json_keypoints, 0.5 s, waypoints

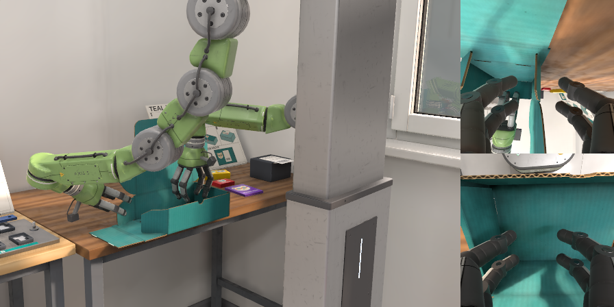R 406 -32 866, 7 0 -100, 4 100 0, 51, tips 19 -34 147, 18 33 147, -18 34 147, -18 -34 147. L 478 188 866, 3 -85 -53, 100 6 -5, 52, tips 18 34 147, 18 -34 147, -18 -34 147, -18 34 147. Base. Camera -719 1043 1324, 66 -72 -21, -74 -67 2
{"right": {"points": [397.8, -31.9, 985.7, 404.3, -67.8, 865.9, 407.3, 3.5, 866.0], "thumb": [18.7, -33.9, 146.9], "index": [18.4, 33.5, 146.7], "middle": [-18.4, 33.9, 146.6], "ring": [-18.4, -33.8, 146.8]}, "left": {"points": [474.3, 289.4, 930.1, 513.6, 190.2, 864.6, 442.1, 185.6, 868.0], "thumb": [18.2, 34.3, 146.7], "index": [18.4, -33.5, 146.7], "middle": [-18.4, -33.7, 146.6], "ring": [-18.4, 33.9, 146.6]}, "base": [0.0, 0.0, 0.000]}

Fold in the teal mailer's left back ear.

{"right": {"points": [398.0, -32.2, 925.2, 405.1, -67.4, 805.2, 408.1, 4.5, 805.9], "thumb": [18.7, -34.1, 147.0], "index": [18.4, 33.3, 147.0], "middle": [-18.4, 34.0, 146.6], "ring": [-18.4, -34.5, 146.9]}, "left": {"points": [450.7, 265.4, 916.5, 489.0, 161.3, 858.5, 417.6, 157.0, 863.2], "thumb": [18.2, 33.9, 147.1], "index": [18.4, -33.8, 146.8], "middle": [-18.4, -34.0, 146.7], "ring": [-18.4, 33.7, 146.7]}, "base": [-0.1, 0.0, 0.000]}
